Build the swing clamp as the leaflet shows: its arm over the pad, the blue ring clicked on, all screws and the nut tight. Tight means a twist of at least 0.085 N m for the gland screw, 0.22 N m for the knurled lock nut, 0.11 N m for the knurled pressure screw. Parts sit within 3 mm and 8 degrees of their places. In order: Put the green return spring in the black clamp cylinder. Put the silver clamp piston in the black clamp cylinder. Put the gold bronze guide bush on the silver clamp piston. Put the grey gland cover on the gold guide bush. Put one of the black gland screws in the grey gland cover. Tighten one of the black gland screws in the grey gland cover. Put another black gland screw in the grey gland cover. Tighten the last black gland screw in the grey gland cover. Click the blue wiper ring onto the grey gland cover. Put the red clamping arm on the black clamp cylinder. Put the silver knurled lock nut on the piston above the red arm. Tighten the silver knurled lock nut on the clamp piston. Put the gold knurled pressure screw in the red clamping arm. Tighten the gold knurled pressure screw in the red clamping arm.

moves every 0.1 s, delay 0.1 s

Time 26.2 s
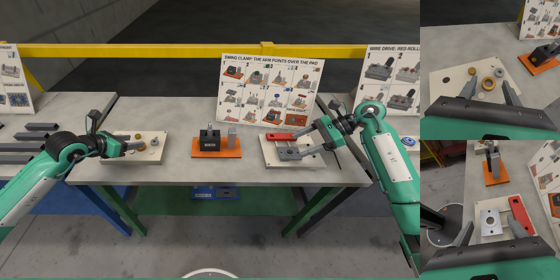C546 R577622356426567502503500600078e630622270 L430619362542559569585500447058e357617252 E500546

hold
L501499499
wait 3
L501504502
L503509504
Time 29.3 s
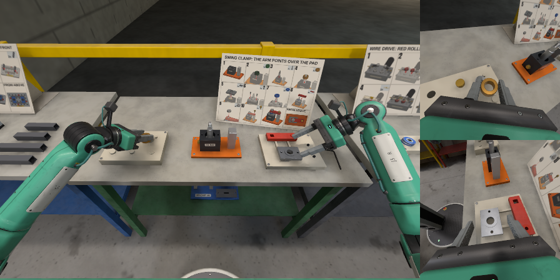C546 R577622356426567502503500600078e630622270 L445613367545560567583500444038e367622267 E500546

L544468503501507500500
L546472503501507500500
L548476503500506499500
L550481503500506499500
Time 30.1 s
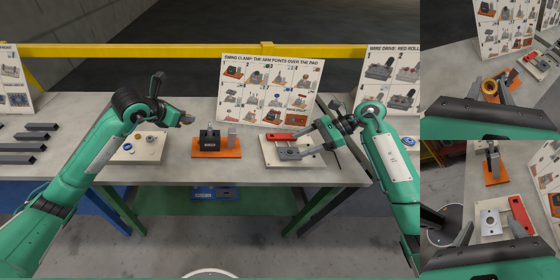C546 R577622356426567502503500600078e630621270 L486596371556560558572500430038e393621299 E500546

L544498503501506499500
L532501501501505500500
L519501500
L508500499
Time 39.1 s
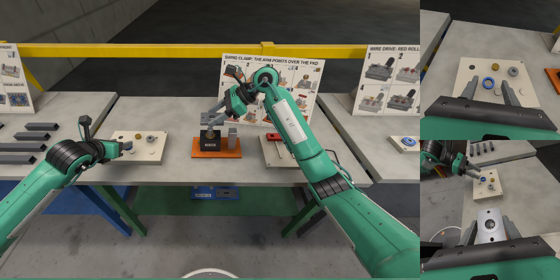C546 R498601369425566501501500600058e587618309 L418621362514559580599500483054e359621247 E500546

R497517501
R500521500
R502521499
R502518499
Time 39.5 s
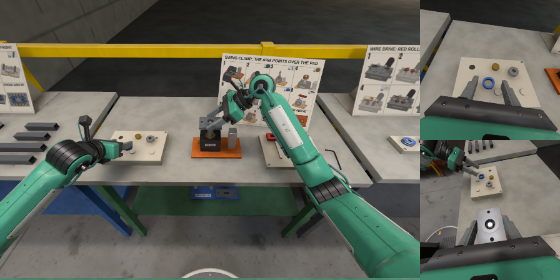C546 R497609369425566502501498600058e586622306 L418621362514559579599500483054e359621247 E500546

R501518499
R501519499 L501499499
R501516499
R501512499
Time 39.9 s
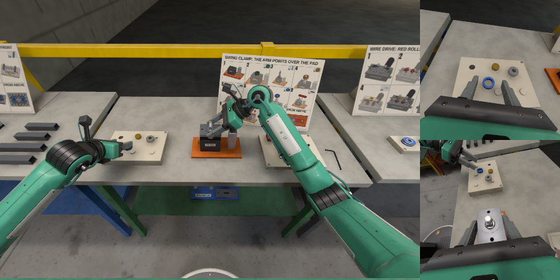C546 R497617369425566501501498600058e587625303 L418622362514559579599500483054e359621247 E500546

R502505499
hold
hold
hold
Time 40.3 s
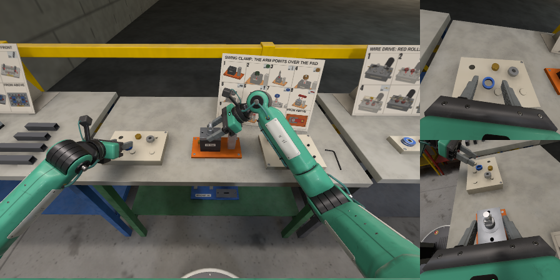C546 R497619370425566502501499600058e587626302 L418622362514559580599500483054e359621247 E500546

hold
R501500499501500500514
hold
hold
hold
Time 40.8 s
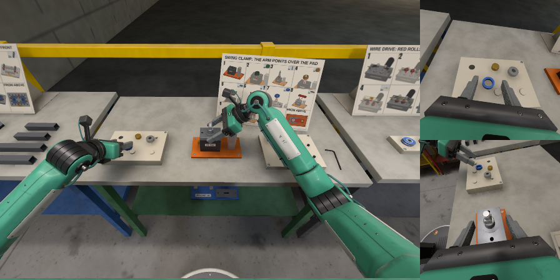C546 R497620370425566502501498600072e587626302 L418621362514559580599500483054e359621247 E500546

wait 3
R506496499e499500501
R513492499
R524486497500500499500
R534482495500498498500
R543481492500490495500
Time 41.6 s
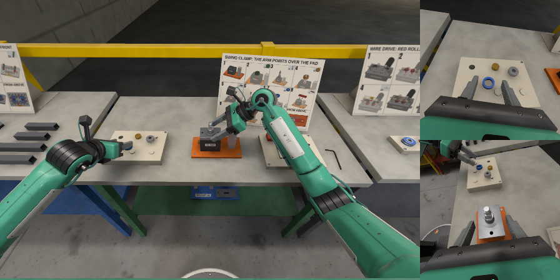C546 R502617369425567502501498600072e590625302 L418621362514559579599500483054e359621247 E500546

R549482489501482492500
R553486486502475488500e534461514
R555491485503471485500e541449514
R557496486505469485500e544444509
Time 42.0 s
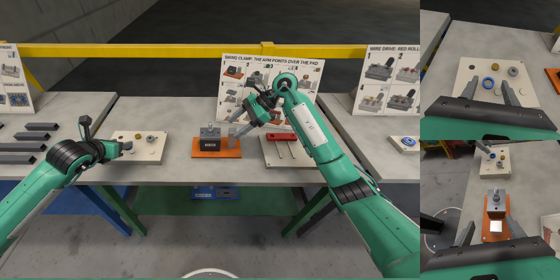C546 R524610365437576484473498596072e607609306 L418621362514559579599500483054e359621247 E500546

R558502487506470486500e542447502
R557510488507471487500e539452496
R555514490509472489500e536457491
R555517491510472490500e534461486
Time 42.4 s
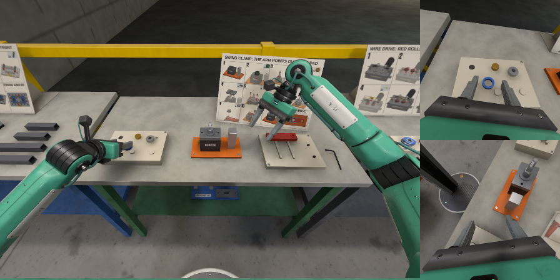C546 R547612360464589471435499576072e624589305 L418621362513559580599500483054e359621247 E500546

R555518491511472490500e531465483
R555518491512472491500e528477479
R553518492513472493500e526488475
R552518493513472494500
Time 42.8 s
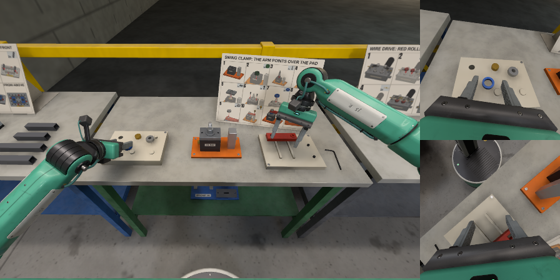C546 R568619357485596475412499548072e634579298 L418621362513559580599500483054e359621247 E500546

R551517494514472495500
R548516494514474497500
R543515495513476498500
R532510497509482499500
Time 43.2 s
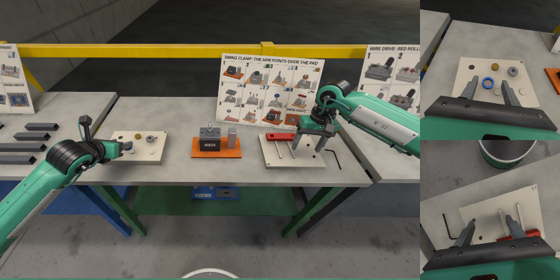C546 R589627354498600491400499509072e645577284 L418621362514559580599500483054e359621247 E500546

R519506498506489499500
R508502499503495500500
hold
hold
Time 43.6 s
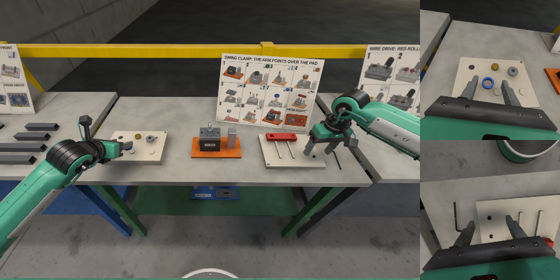C546 R599630354500600500400500490072e650576275 L418621362513559580599500483054e359621248 E500546

hold
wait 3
R499499499
R498499499
hold
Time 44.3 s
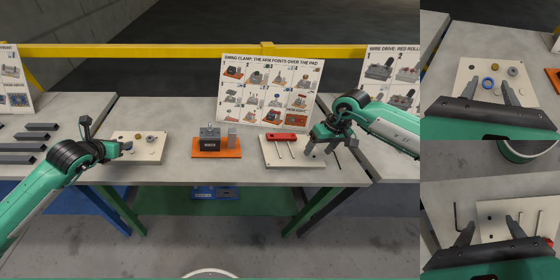C546 R598630354500600500400500491072e650576275 L418621362513559580599500483054e359621248 E500546

hold
hold
R501505499500500500460
R502510500500500500460
R501512500500500500462
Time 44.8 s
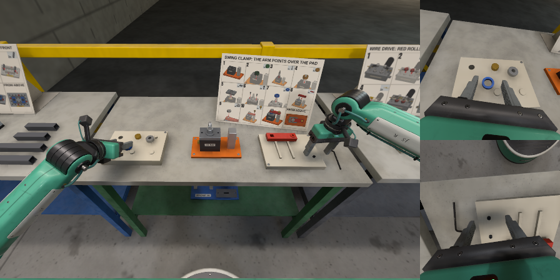C546 R598632353500600500400500491049e650577275 L418621362513559580599500483054e359621248 E500546

R500511500
hold
R500502499
hold
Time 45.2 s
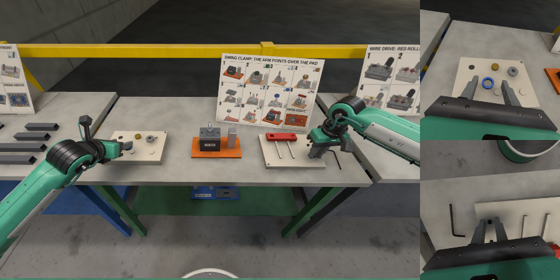C546 R599636354500600500400500491021e650578275 L418621362513559580599500483054e359621248 E500546

hold
hold
R500499499500500500479
hold
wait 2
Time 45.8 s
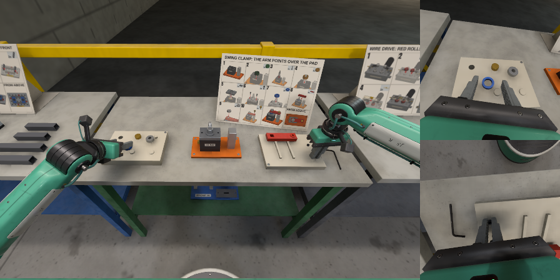C546 R599636354500600500400500491008e650578275 L418621362513559580599500483054e359621248 E500546

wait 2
R499492499
R498485500
R493479500
R484476501500499500500
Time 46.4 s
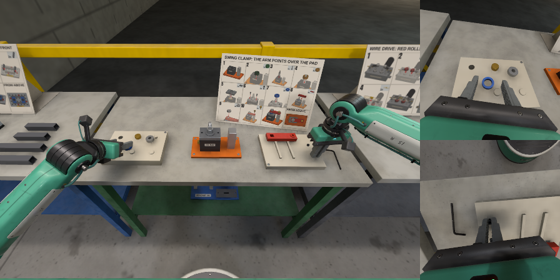C546 R599633354500600500400500491008e650577276 L417621362513559580599500483054e358621248 E500546

R468474504500496500500
R459475506500493500500
R452474507500490500500
R451474507500489500500
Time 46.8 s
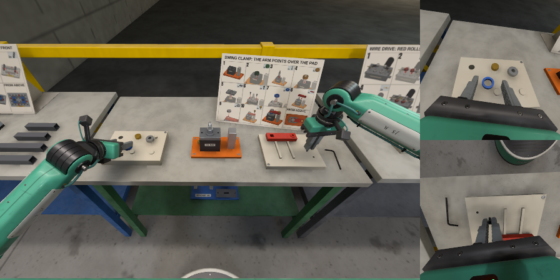C546 R587623356500600500401500485008e646576283 L418621362513559580599500483054e359621248 E500546

R450477507500489500500
R449480507500489500500e470495537
R447483507500489500500
R446486508500489500500e466488536
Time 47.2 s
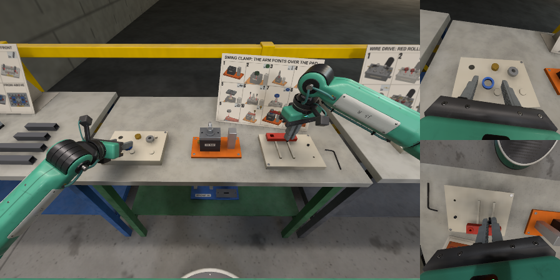C546 R564613360501600500405500468008e631575302 L418621362513559580599500483054e359621247 E500546

R447491508500489500500e466486533
R447492508500488500500e462489532
R446493507500489500500
R445493507500489500500e458489528
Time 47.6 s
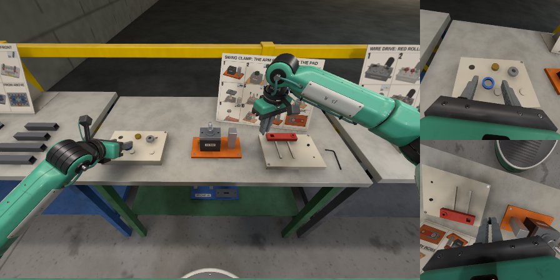C546 R541609363501600499412501453008e616570316 L418621362513559580599500483054e359621247 E500546

R445494508500490501500e457482526
R447495508501490501500
R448500507500489500500
R455505507500490500500
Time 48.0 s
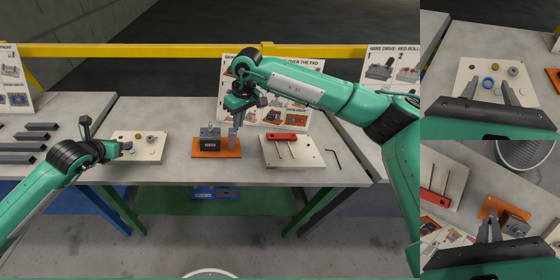C546 R521607367501600499419500441008e602565324 L418621362513559580599500483054e359621248 E500546

R469508505501492501500
R483509502501494501500
R494506500
hold
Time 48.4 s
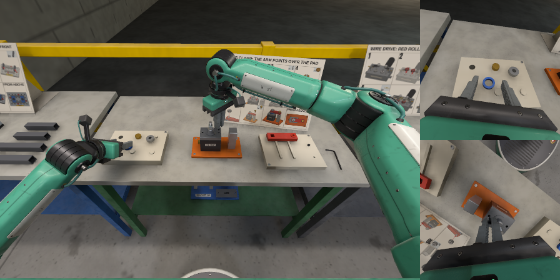C546 R507610369501600499427500432008e589565328 L418621362513559579599500483054e359621247 E500546

hold
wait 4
R502499499
hold
R502499499
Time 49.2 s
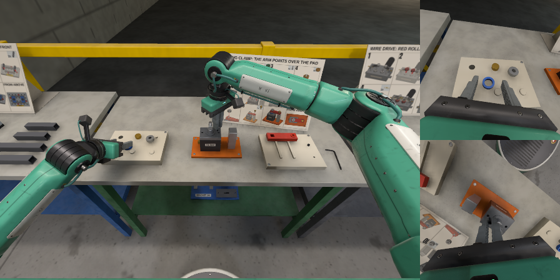C546 R506611369501600499427500431008e589566328 L418621362514559580599500483054e359621247 E500546

hold
hold
R503502500
R505506501501500500500
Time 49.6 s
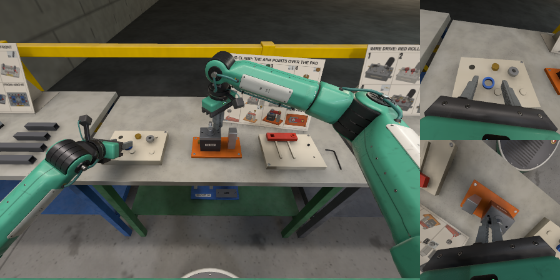C546 R507611369501600499427500431008e589566328 L418621362514559580599500483054e359621247 E500546

R504509500
R502510499
R501510499
R501509499
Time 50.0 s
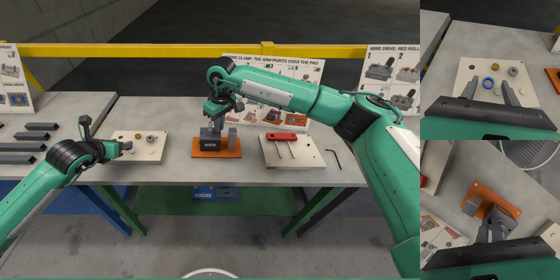C546 R507615370501600500427501431008e590568328 L418621362514559580599500483054e359621247 E500546

R501505499
hold
hold
hold
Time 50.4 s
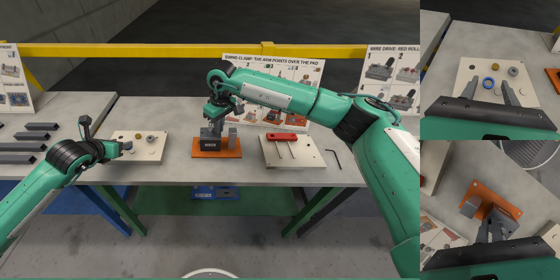C546 R507617370501600500427501431008e590569328 L418621362514559580599500483054e359621248 E500546

hold
R502500499500522500500
R502500499500544500500
R502500499500554500500
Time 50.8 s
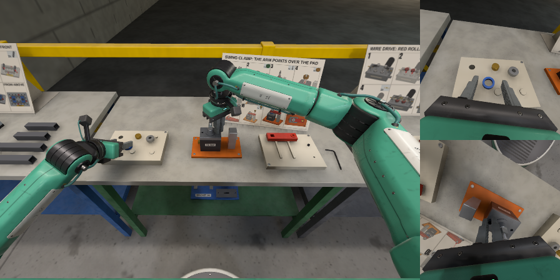C546 R507617370501600500415501447008e590569328 L418621362514559580599500483054e359621248 E500546

R502500499500556500500
R502500499500556500500
R502500499500556501500
R502500499500556501500
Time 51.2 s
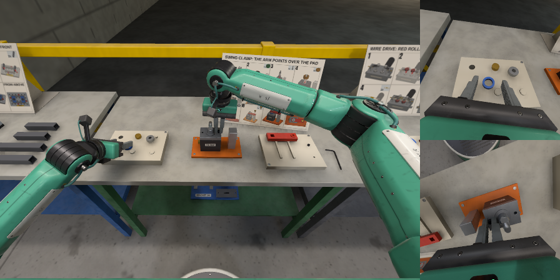C546 R507617370501600501406500533008e590571327 L418621362514559580599500483054e359621248 E500546

R502500499500556500500e498510499
R502500499500556500500
R502500499500557500500
R502500499499556500500
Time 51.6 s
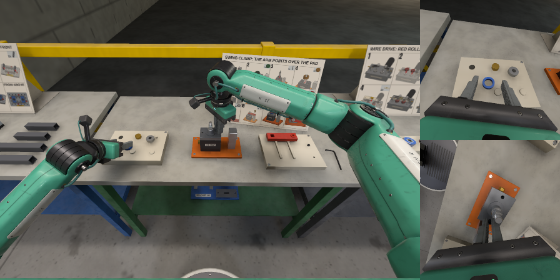C546 R507617370500600501450499586008e590574327 L418621362514559580599500483054e359621247 E500546

R502500499499556500500
R502500499500555500500
R502500499500556500500
R502500499500556500500
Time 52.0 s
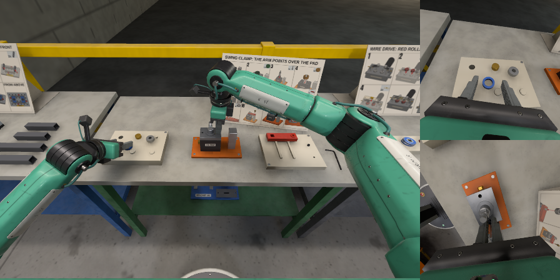C546 R507617370500600501537499593008e589577327 L418621362514559579599500483054e359621247 E500546

R502500499500556500500e500499500
R502500499500556500500
R502500499500555500500
R502500499499556500500
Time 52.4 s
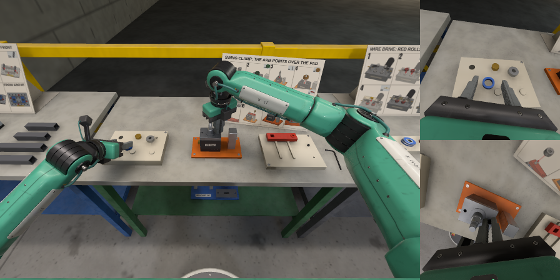C546 R507617370501600501589499546008e589577327 L418621362514559580599500483054e359621247 E500546

R502500499499555500500
R502500499500555500500e499497501
R502500499500556500500e502492501
R502500499500556500500
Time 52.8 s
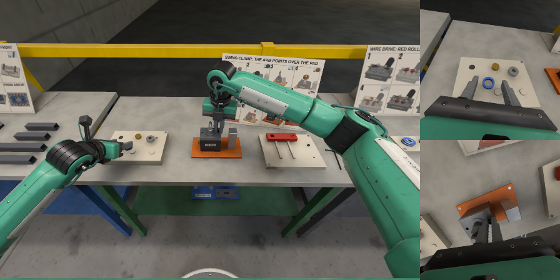C546 R507617370500600501592500460008e589577327 L418621362514559580599500483054e359621247 E500546

R502500499500556500500
R502500499500555500500
R502500499500555500500
R502500499500556500500
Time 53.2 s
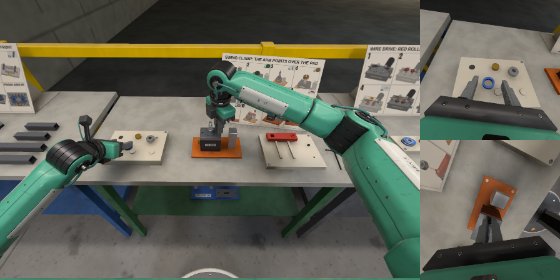C546 R507617370501600501535500406008e588579327 L418621362514559580599500483054e359621247 E500546

R502500499500553500500
R502500499500534500500
hold
hold
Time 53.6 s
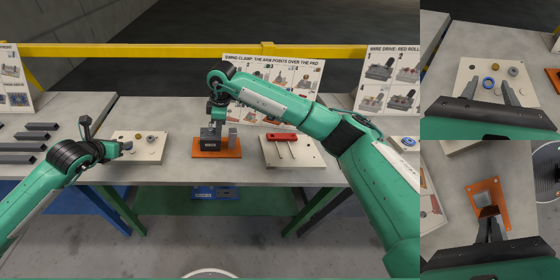C546 R507617370501600501485501401008e588581326 L418621362514559580599500483054e359621247 E500546

hold
hold
R502500499500500500515
R502500499500500500505
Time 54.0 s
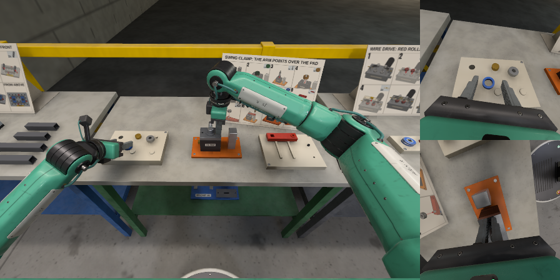C546 R507617370501600501485501401017e588581326 L418621362514559580599500483054e359621248 E500546

hold
hold
R500499499500488500500
R501499499500466500500
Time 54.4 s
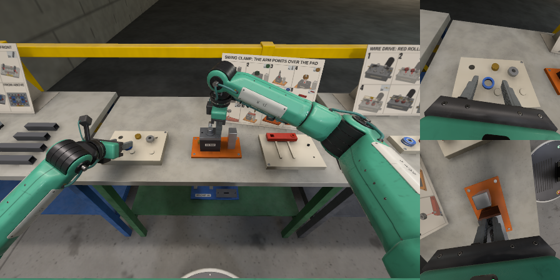C546 R507617370501600501491501400013e588581326 L418621362514559580599500483054e359621247 E500546

R501498499500450500500
R501498499500444500500
R501499499500443500500
R501499499500443500500
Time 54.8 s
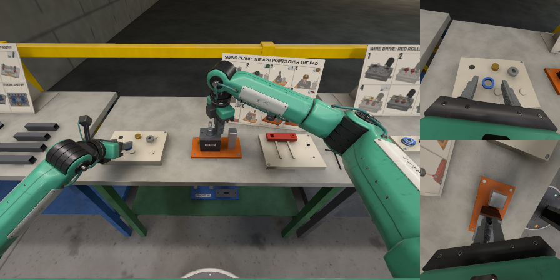C546 R507617370501600500555500416013e588578327 L418621362514559580599500483054e359621247 E500546

R501499499501444500500
R501498499501444500500
R501499499500444500500
R500499499500444500500
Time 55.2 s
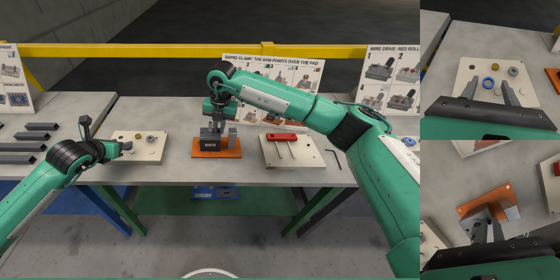C546 R507617370501600501599499483013e589575327 L418621362514559580599500483054e359621247 E500546

R501499499500444500500
R501499499500443500500
R501499499500443500500
R500499499500444501500
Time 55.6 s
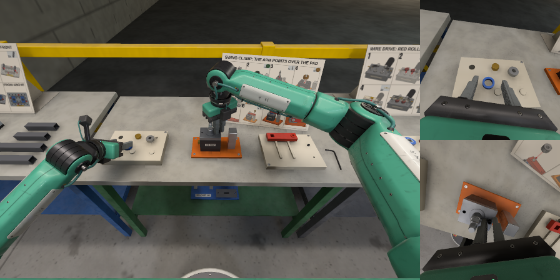C546 R507617370501600500573499568013e590572327 L418621362514559580599500483054e359621247 E500546

R501499499500443501500
R501499499500444500500
R501499499501444500500
R500499498501444500500
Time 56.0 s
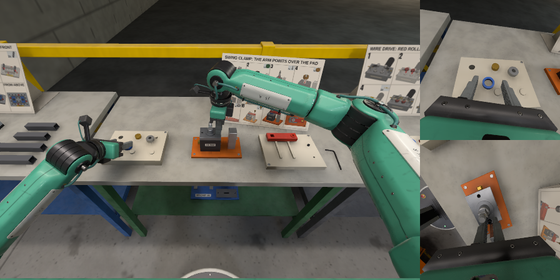C546 R507617370501600500511500599013e590570327 L418621362514559580599500483054e359621247 E500546

R501499498500443500500
R501499499500444500500
R501499500500444500500
R501498499500443500500
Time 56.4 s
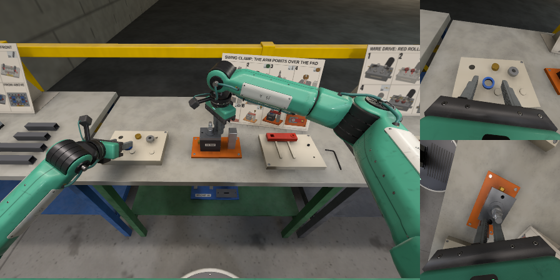C546 R507617370501600500427500569013e591568328 L418621362514559580599500483054e359621247 E500546

R500498499500443500500
R501499499500444500500
R501500499500444500500
R501499499500444500500
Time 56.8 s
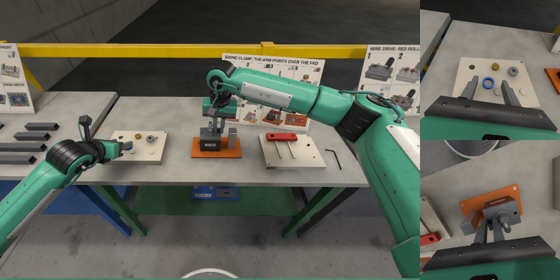C546 R507617370501600500400501504013e590567328 L418621362514559580599500483054e359621247 E500546

R500499499501443500500
R500499499501444500500
R501499499500456500500
R501499499500477500500
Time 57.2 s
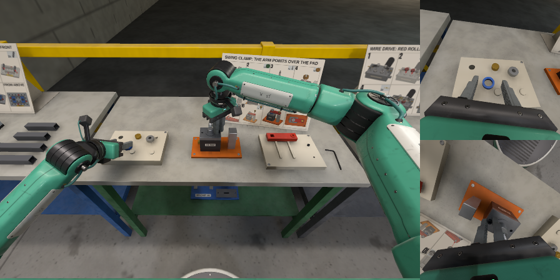C546 R507617370501600500433501426013e591565328 L418621362514559580599500483054e359621247 E500546

hold
hold
R501499499500500500487
hold
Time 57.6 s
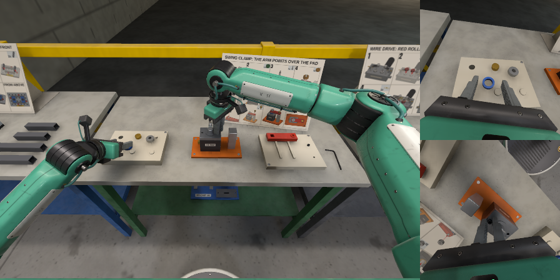C546 R507617370501600500437501423013e591565328 L418621362514559580599500483054e359621247 E500546

hold
hold
R501499498500504500500
R501499498500523500500
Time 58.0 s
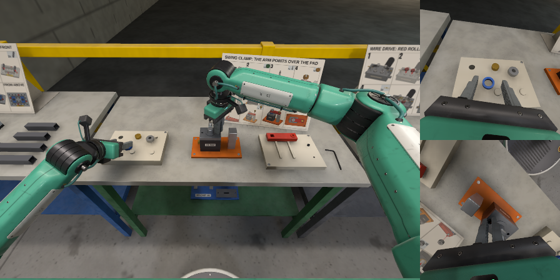C546 R507617370501600500436501423009e590565328 L418621362514559580599500483054e359621247 E500546

R501499498500544500500
R501499498500554500500
R501499498500557500500
R501499498500558500500
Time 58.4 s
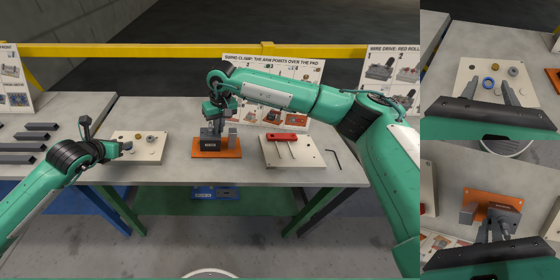C546 R507617370501600501401501484009e591566328 L418621362514559579599500483054e359621247 E500546

R501499498500558501500
R501499498500556501500
R501499498499557501500
R501499498499556501500
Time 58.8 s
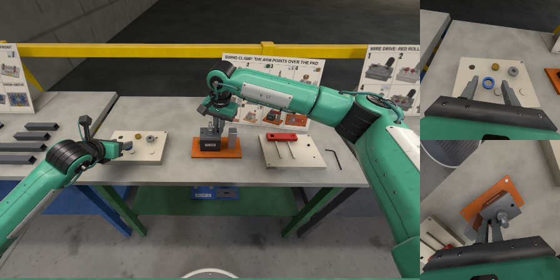C546 R507617370501600501415500553009e591567327 L418621362514559579599500483054e359621247 E500546

R501499498500557500500
R501499498500557500500
R500499499500557500500
R501499499500557501500
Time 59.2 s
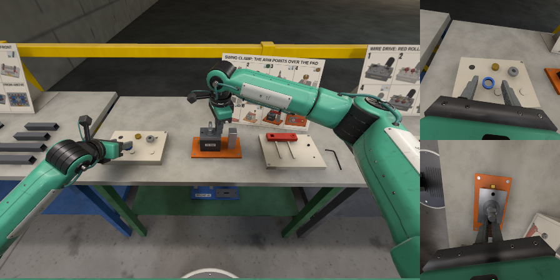C546 R507617370501600501492500600009e590569328 L418621362514559580599500483054e359621247 E500546

R501499499500557501500
R501499499500557501500
R501499499500557500500
R501499499500557500500
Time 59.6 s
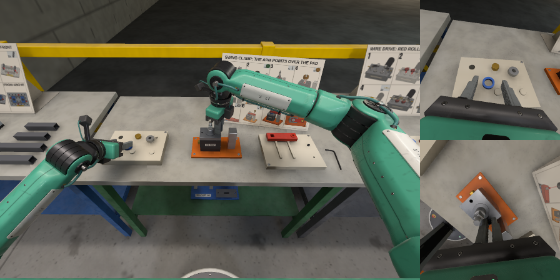C546 R507617370501600501560499580009e590570327 L418621362514559580599500483054e359621247 E500546

R501499499500557501500
R501499499500557501500
R501499499500557500500
R501499499499557500500e495510500
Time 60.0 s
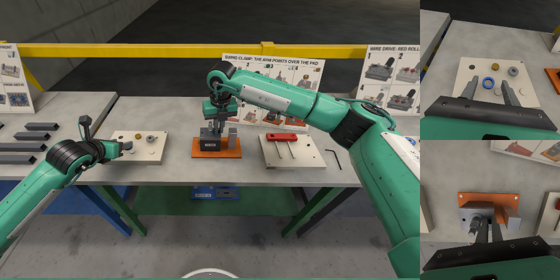C546 R507617370501600501600499499009e590573327 L418621362514559579599500483054e359621247 E500546

R501499499500556501500
R501499499500556500500
R501499499500556500500
R501499499500557500500
